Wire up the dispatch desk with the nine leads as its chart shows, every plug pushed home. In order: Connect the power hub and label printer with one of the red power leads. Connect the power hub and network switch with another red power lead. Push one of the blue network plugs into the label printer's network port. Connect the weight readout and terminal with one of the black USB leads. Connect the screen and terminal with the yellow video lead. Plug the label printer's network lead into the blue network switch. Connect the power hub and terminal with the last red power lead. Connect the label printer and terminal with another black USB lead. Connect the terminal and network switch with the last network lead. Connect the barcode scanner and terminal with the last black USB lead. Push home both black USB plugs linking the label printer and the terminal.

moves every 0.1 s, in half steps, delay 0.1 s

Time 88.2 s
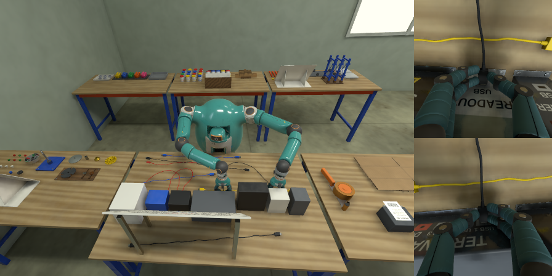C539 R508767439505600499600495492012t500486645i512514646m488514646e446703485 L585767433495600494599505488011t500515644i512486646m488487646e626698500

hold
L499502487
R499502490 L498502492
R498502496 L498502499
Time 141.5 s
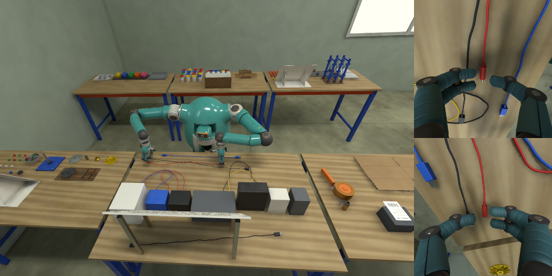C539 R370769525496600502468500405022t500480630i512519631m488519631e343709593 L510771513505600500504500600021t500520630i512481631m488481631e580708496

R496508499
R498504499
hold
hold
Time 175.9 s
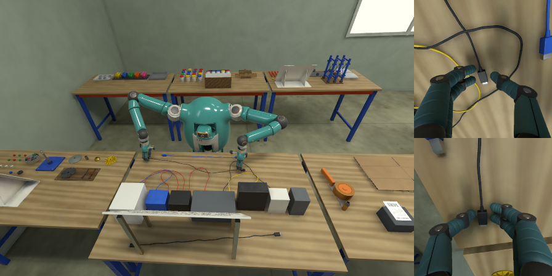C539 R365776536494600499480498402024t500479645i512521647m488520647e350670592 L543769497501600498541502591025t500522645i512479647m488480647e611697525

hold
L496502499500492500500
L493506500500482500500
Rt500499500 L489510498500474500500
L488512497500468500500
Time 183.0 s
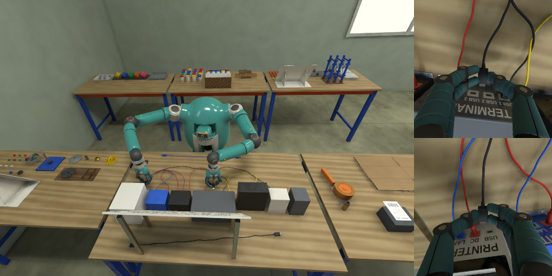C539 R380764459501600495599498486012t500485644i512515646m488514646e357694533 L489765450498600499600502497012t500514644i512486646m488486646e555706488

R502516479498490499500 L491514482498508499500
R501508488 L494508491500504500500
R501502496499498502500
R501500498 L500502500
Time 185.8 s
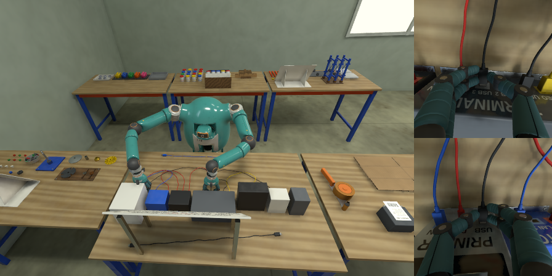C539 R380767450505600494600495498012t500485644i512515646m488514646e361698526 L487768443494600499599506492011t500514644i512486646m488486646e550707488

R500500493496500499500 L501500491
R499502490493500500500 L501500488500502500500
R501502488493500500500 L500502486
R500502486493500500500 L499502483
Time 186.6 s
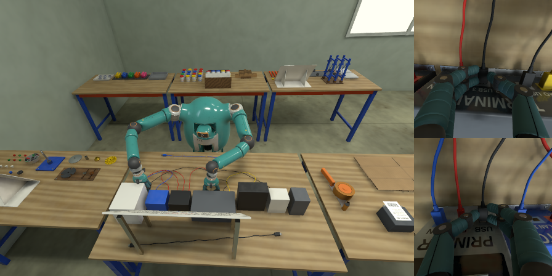C539 R380767448505599486600494498011t500485644i512515646m488514646e360698528 L486768441494600499599506489011t500515644i512486646m488486646e549707488

R499502483493500500500
hold
R499502483 L502502489500498500500t500472485i500523489m500522490
L502502497
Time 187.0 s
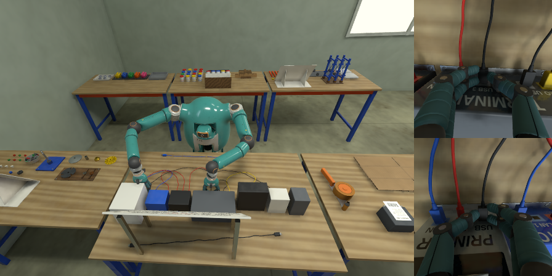C539 R379767448505599485600494498011t500486644i512515646m488514646e359698529 L487767441494600498599506488011t500515644i512486646m488486646e549707488

R501502491t500527485m500477489 L501502498
R501502498 L500502500
R500502500497500501500
R502502501
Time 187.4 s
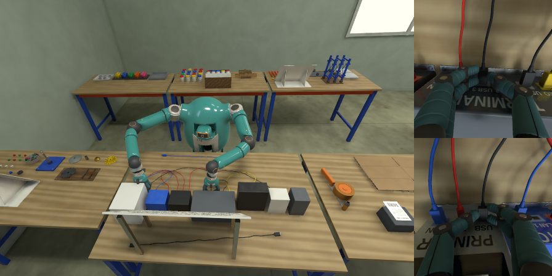C539 R380767449505599484600495498011t500486644i512515646m488514646e358698530 L487768441494600498599506489012t500514644i512486646m488486646e550707487

Lt500474486
hold
Li500522490m500522490
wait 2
L501500498
L501500496
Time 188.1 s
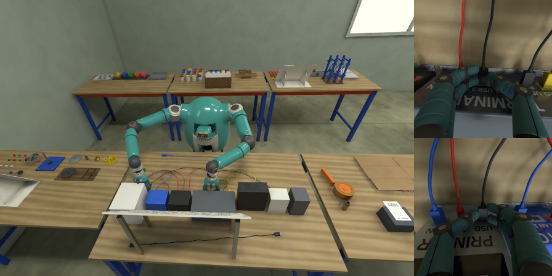C539 R380767449505599484600495498011t500486644i512515646m488514646e358698530 L487768441494600498599506489012t500514644i512486646m488486646e550707488

L501500491
L501500488
L501500488
R500502500500500500500 L500500486
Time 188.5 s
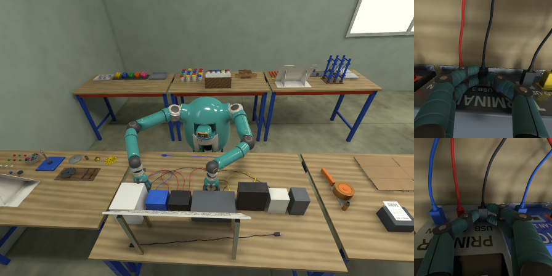C539 R380767449505599483600495498011t500485644i512515646m488514646e358698530 L487768441494600499599506489012t500514644i512486646m488486646e549707488

L501500484
L501500481500498500500
hold
L501500484
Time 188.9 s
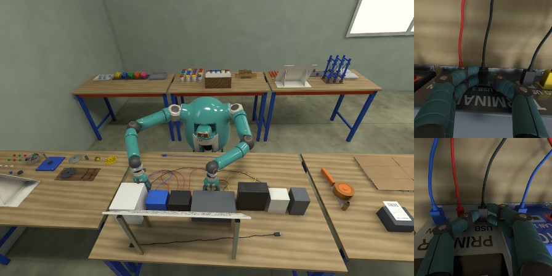C539 R380767449505598483600495498011t500485644i512515646m488514646e358698530 L487767441494600500599506488012t500514644i512486646m488486646e548707487

L502502489
L501502496
L501500498
L500500500
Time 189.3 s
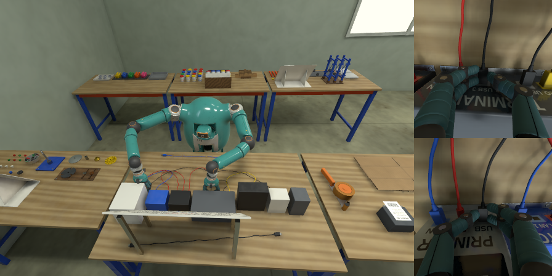C539 R380767449505599483600495498011t500486644i512515646m488514646e358698530 L487768441494600499599506488012t500514644i512486646m488486646e549708488

R500500500
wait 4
Rt500514494i500489496m500488496 L501502498502500501500t500486494i500512496m500511496
Rt500499500i500499500m500499500 L501502498503500502500t500499500i500501500m500501500
Rt500499500i500501500m500501500 Lt500501500i500499500m500499500
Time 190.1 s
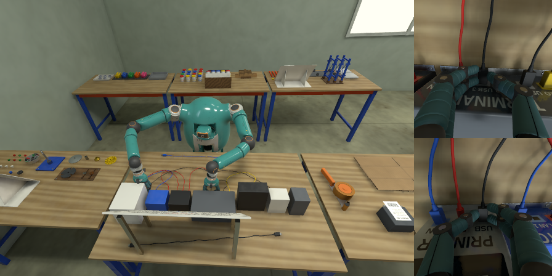C539 R380767449505598483600495498014t500484645i512516646m488514647e358697530 L487768441493600500599507488014t500516645i512484647m488485646e550708488

Rt500498500i500503500m500503500 Lt500503500i500498500m500498500
Rt500498500 Li500498499m500498499
R500500500 L500498500m500498500
R499488504 L502488501m500498500
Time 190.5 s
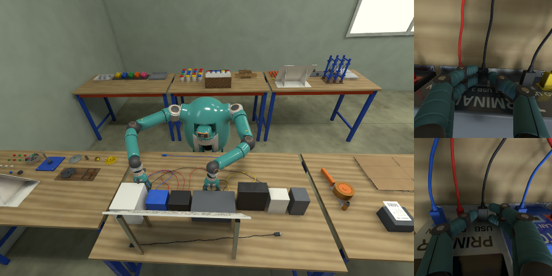C539 R380767449505599484600495498019t500481645i512518646m488517647e358698530 L487768441493600500599507488018t500518645i512482646m488483646e550708488

R500474514i500501500m500503500e491478513 L503474509500498500500m500498500
R505460539500510500500t500499500i500501500e481464533 L514460533500490500500
R512454565502520501500t500498501 L524456557500480500500i500498500
R514464572503526499500i500501500 L534468561500474500500t500502500m500499500e562480512
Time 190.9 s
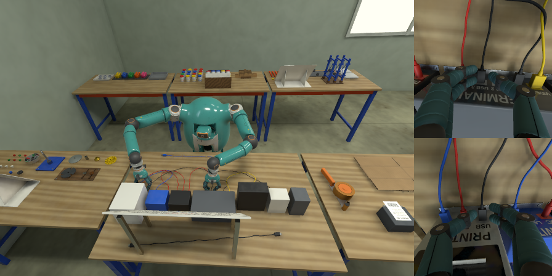C539 R381759459503599483599495489022t500480645i512519646m488520647e354691537 L491759449493600498600507498020t500518644i512481646m488481646e557705488

R517482562503530499500 L537484553503472499500t500502501m500499501
R516496549504534501500 L538496544503468499500t500502501
R515500539506536499500 L538502540503466499500
R516498537504536498500 L541500539501466498500t500501500
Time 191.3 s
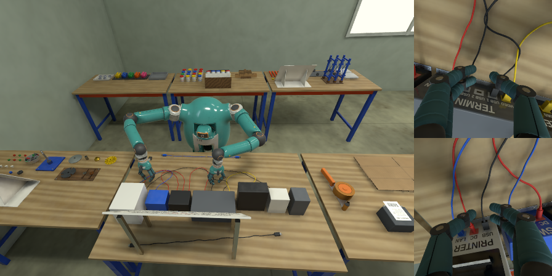C539 R384758469500599485594495467023t500479646i512519646m488520647e351688544 L498758458494600497598506519023t500520645i512480646m488480647e569703492

R516498542503536499500 L543498540501466498500
R516500542504536501500 L544500542501464498500
R516500542504536501500 L544500539501464498500
R516500542504536498500 L544500539501466498500
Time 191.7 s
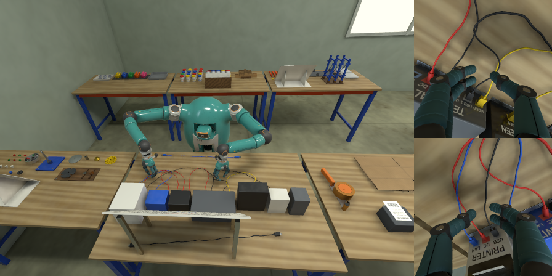C539 R388757478496599488582496442023t500479646i512519646m488520647e350686547 L508758466496600496589505545024t500521645i512480646m488480647e580703496

R516500542504536498500 L543498540503466499500
R516498542504538498500 L543500540503464499500
R517498543503538499500 L543500540501464498500
R516500542503536499500 L543500540501466498500
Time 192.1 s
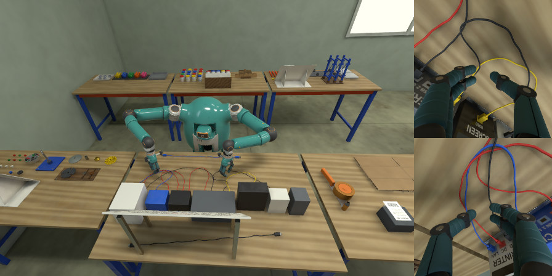C539 R392757488495600492560497420023t500479646i512519646m488520647e349685551 L519757476498600496572504569024t500521645i512480646m488480647e590701502

R516500542502536497500 L543500540500466500500
R516500542502536497500 L543500540500466500500
R516500542502536497500 L544500539503466499500e539482535
R516500542502536497500 L544500539503464499500
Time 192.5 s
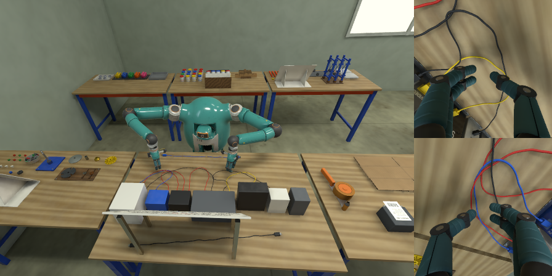C539 R395757496495600494539496408023t500479646i512519646m488520647e348683554 L527757484499600496555504584024t500521645i512480646m488480647e599699510

R516500542502536497500 L543500540501464498500
R516498542502538497500 L543500540501466498500
R516498542502536497500 L542498538503466499500
R515500539502534497500 L541498537503468499500
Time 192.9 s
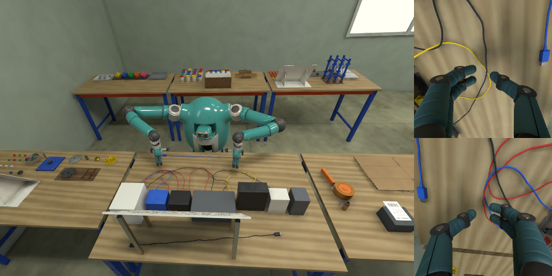C539 R398757505497600497512497401023t500479646i512519646m488520647e347682558 L537757492501600497531503595024t500521645i512480646m488480647e607695519

R514500536501532498500 L537498534501470498500
R512500529501528498500 L531500530500474500500
R509500526501522498500 L525500524502480501500
R504500515501512498500 L516500513503488499500
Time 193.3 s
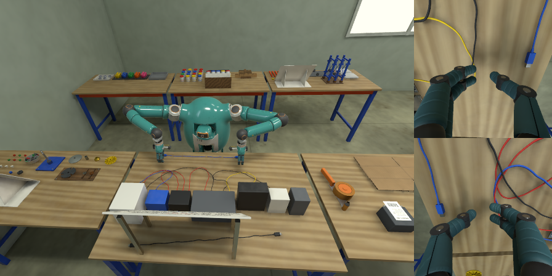C539 R401757512498600498491498400023t500479646i512519646m488520647e347681561 L544757499502600497511502599024t500521645i512480646m488480647e612691527

L505500503
R500500500 L500500500500500500500
hold
B499500500
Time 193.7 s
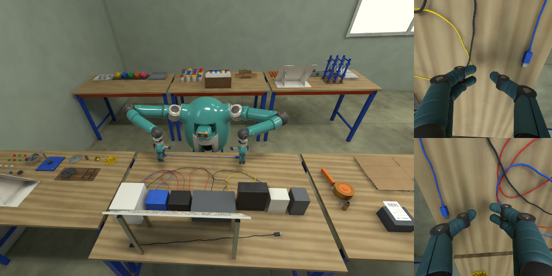C539 R401757513498600498489498401023t500479646i512519646m488520647e347681562 L544757499502600498510502600024t500521645i512480646m488480647e613691528

B491498500
B476496500
B461493499
B451491499
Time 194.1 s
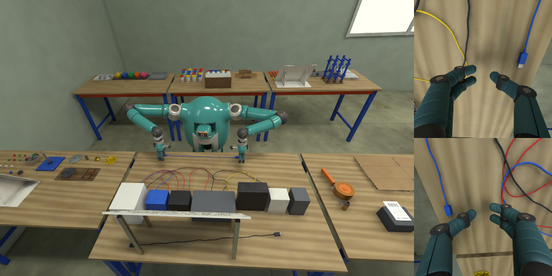C539 R400757521498600499489499401023t500479646i512519646m488520647e346681571 L544757508502600499510501600024t500521645i512480646m488480647e612691537

B448490499
B453492500
B465494500
R502502494 B481497500
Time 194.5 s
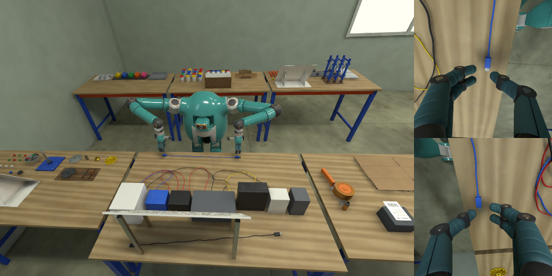C539 R398756545498600498489498401023t500479646i512519646m488520647e344681592 L541757531502600497510502599024t500521645i512480646m488480647e610691557

hold
hold
hold
hold
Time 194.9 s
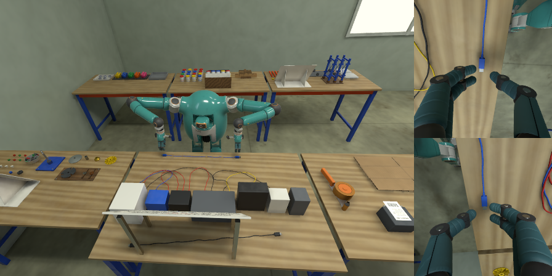C539 R398757543498600499489498401023t500479646i512519646m488520647e344681593 L541757529502600498510502599024t500521645i512480646m488480647e610691558

hold
hold
hold
hold
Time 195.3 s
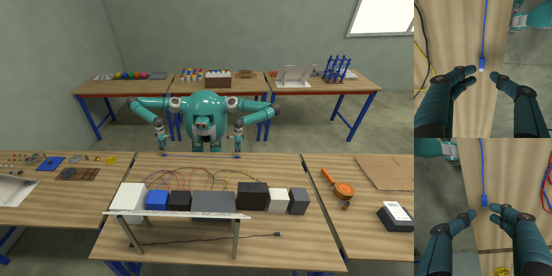C539 R398757544498600498489498401023t500479646i512519646m488520647e344681593 L541757530502600498510502599024t500521645i512480646m488480647e610691559

hold
hold
R499538497 L499540497
R499572494 L500574493
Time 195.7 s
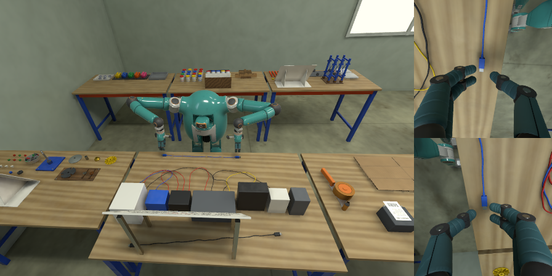C539 R398762544498600499489498401023t500479646i512519646m488520647e344682592 L541763530502600498510502599024t500521645i512480646m488480647e609692558

R501556496 L501558496
hold
hold
R501500503
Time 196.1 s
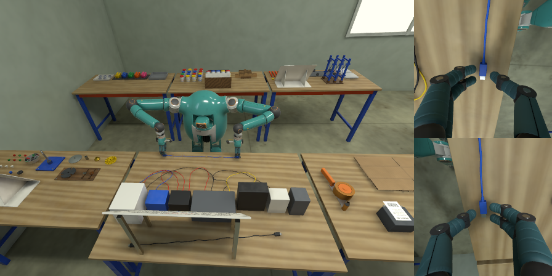C539 R398767543498600498489498401023t500479646i512519646m488520647e344685589 L541767529502600498510502599024t500521645i512480646m488480647e609696557

hold
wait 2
L500500500
R498500499 L500502500
R498508499 L501508498500502500500
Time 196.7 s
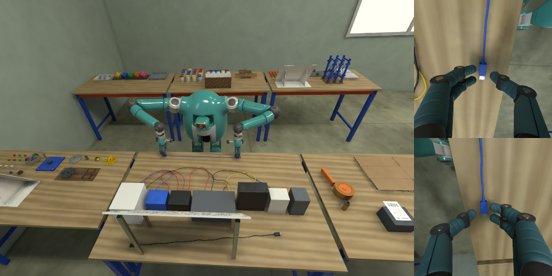C539 R398767543498600498489498401023t500479646i512519646m488520647e344685589 L541767529502600498510502599024t500521645i512480646m488480647e609697557

R499518497500498500500 L501516498
R498528496 L501524498500502500500
R498532496500498500500 L499530497
R498530499 L501528498
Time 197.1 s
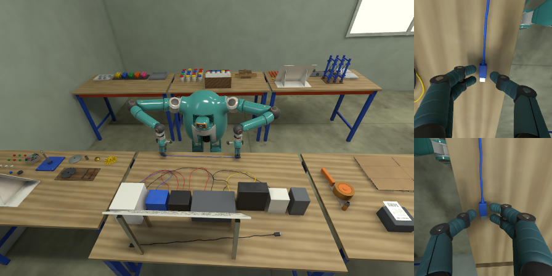C539 R398771543498600498490498401023t500479646i512519646m488520647e344688588 L541771529502600498511502599024t500521645i512480646m488480647e609699557

R500524500 L500522500
R500514500 L500514500
R500508500 L500510500
R500504500
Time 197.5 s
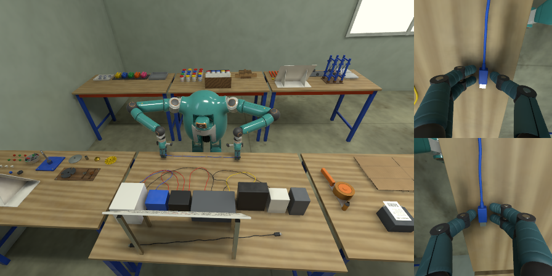C539 R398775543498600498491498400023t500479645i512519646m488520647e344690587 L541776529502600498511502599024t500521645i512480646m488480647e609701556

Lt500500501
Lt500500501
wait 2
R500502500t500504500i500496500m500495500 Lt500496501i500504501m500506500
L498502499
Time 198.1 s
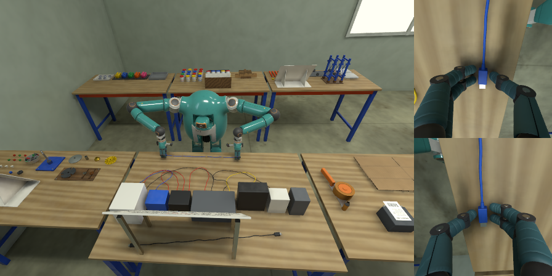C539 R398776543498600499491499400020t500481645i512518646m488518647e344690587 L541775529502600499511501599020t500519646i512482647m488483647e609701556

Rt500504500i500496500m500495500 Lt500495500i500505500m500506500
Rt500505500i500496500m500496500 Lt500498499i500502499m500502499
Rt500507498i500495499m500494498 Lt500489496i500508497m500508497
R499500497t500522489i500484493m500483492 L499500497t500480491i500515494m500515494
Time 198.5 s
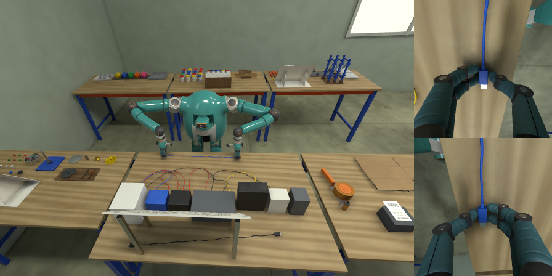C539 R398776543498600499491499400012t500484645i512514646m488513646e344690587 L541776529502600498511502599012t500515645i512486646m488487646e609701556

R499492497t500533480i500475487m500474486 L501492498t500471484i500523490m500523489
R501480498499498502500t500531481 L498482499498502499500t500469482i500525488m500525488
R507462493500490500500t500530482i500475488 L492464494500510500500t500471483i500523489m500524488
R513450487500482500500m500474487 L483452489500518500500t500472484m500523489
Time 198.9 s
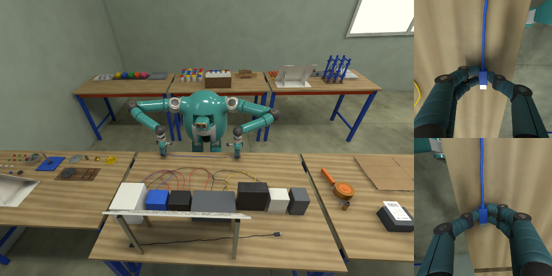C539 R399770542498600498496498400009t500487644i512513646m488513646e344688587 L540770528502600498516502599010t500514644i512487646m488488646e608699556

R519452479500474500500i500475487 L477452484500526500500t500473485i500522490m500522489
R522460474500468500500 L470460480500532500500t500474486
R526468469500466500500 L466470475500532500500i500521490m500521490
R529474467501464498500 L462476474500534500500
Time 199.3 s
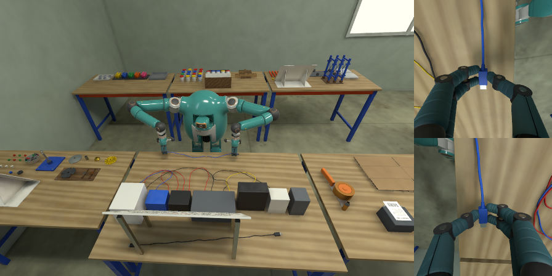C539 R404761536498600497519498402009t500487644i512513646m488513646e346687583 L533762524501600497539502592010t500514644i512487646m488488646e604698550

R526484472501464498500 L467484478500534500500
R519492479500466500500e511500473 L475492483500534500500
R518498481500466500500e511500473 L477496484500534500500e481500478
R520498477500466500500 L473498482500534500500
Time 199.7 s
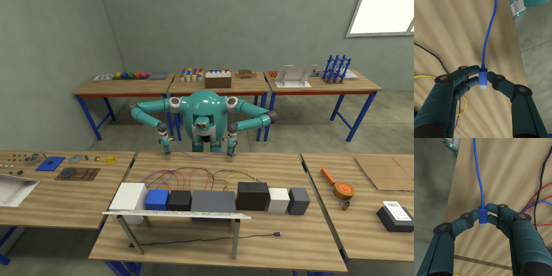C539 R408759531499600497542498409009t500487644i512513646m488513646e348687576 L528760520501600497559502581010t500514644i512487646m488488646e599699544

R522500474500466500500 L471500478500534500500
R523500472500464500500 L471502478500534500500
R522500474500464500500 L470500480500534500500
R522500474500466500500 L470498480500534500500
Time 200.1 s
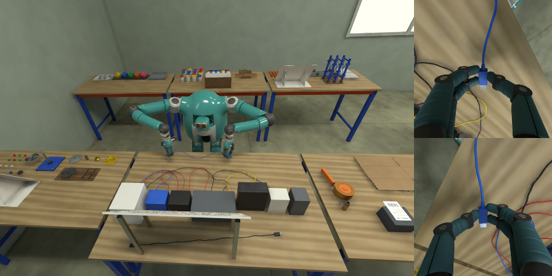C539 R413759525500600497567498425009t500487644i512513646m488513646e351690569 L521760515500600497579502561010t500514644i512487646m488488646e594701538

R522500474500466500500 L470500480500532500500t500475487
R522500474500466500500 L470500480500532500500
R522500474500466500500 L470500480500534500500
R522500474500464500500 L470500480500534500500
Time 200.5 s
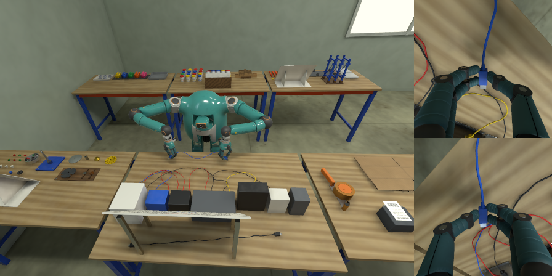C539 R417759520500600497582498442009t500487644i512513646m488513646e355692562 L515760511499600498591502542010t500514644i512487646m488488646e588702533

R524500475500464500500 L470500480500534500500
R525500473500466500500 L469500477499534502500
R523500472498466499500 L469500477499534502500
R522500474498466499500 L470500480500534500500
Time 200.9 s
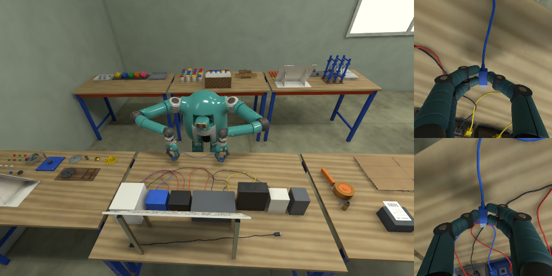C539 R423759513501600497595498469009t500487644i512513646m488513646e359694556 L507760506498600498599502514010t500514644i512487646m488488646e581703529

R520498477500468500500e520498477 L473498482500530500500
R519498479500472500500e521496480 L475498483500528500500
R517500482500476500500 L480500487498524499500
R512500486500482500500 L485500490498518499500
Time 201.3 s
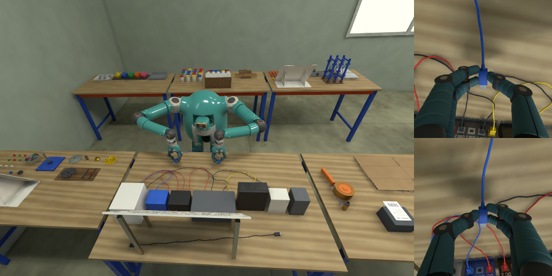C539 R427759509501600497599498487009t500487644i512513646m488513646e363694552 L503759503498600498600502496010t500514644i512487646m488488646e576703526

R506502492500490500500 L492502494
hold
hold
hold
B501498500
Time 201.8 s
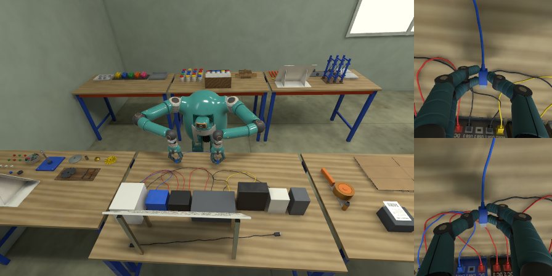C539 R428759508501600497600498492009t500487644i512513646m488513646e364694551 L502760502498600498600502492010t500514644i512487646m488488646e574704526

B505493500
B510486500
B515479500
B519473500
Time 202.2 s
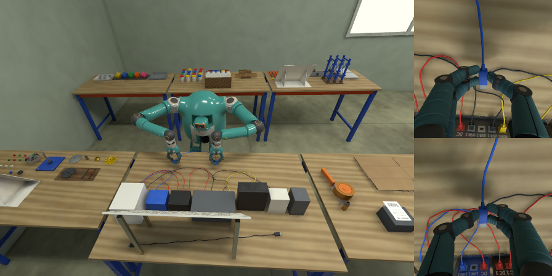C539 R420759504501600497600499492009t500487644i512513646m488513646e358694548 L495760498498600498600502492010t500514644i512487646m488488646e569704522

Rt500529483i500474486 B522470499
B523468499
B523467500
B522469500
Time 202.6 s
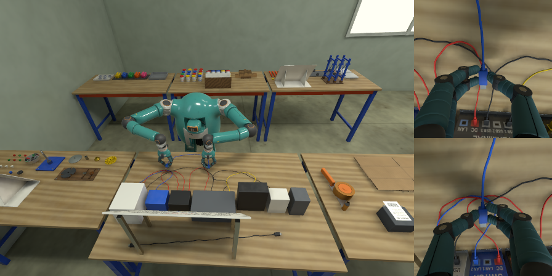C539 R405759495501600497600498492009t500486644i512513645m488513646e344694539 L479760489498600498600502492010t500514644i512487646m488488646e554704513

B520472500
B517477500
B512483500
B507491500
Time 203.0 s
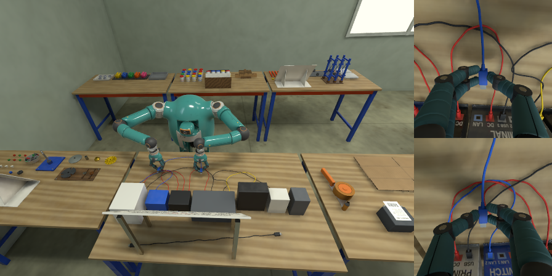C539 R395759489502600498600498492009t500486644i512513645m488513646e333694533 L469760483498600498600501492010t500514644i512487646m488488646e543704507

hold
hold
hold
hold
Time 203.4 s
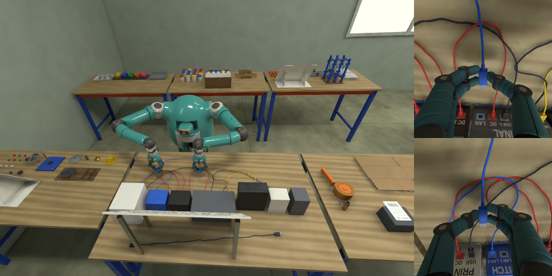C539 R396759489501600497600498492009t500486644i512513645m488513646e332694532 L470760483498600498600502492010t500514644i512487646m488488646e543704506

hold
hold
R502500501
hold
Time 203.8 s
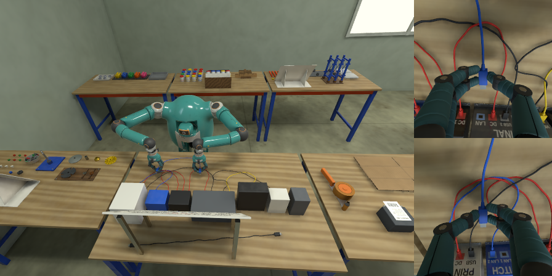C539 R396759489501600497600498492009t500486644i512513645m488513646e332694532 L470760483498600498600502492010t500514644i512487646m488488646e542704506

hold
R508502481 L499502480
R516502458 L499502458
R526504436 L496504437t500476487i500522489
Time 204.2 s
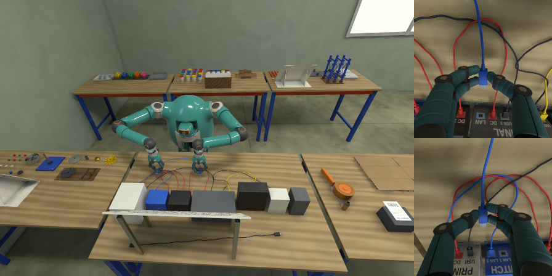C539 R398759483501600498600498492009t500486644i512513645m488512646e335695529 L469760477498600498600502492010t500514644i512487646m488488646e541704506

R532504420 L496506423
R533506414 L494508419
R533508414500500500500 L496510420
R528516422 L496516427
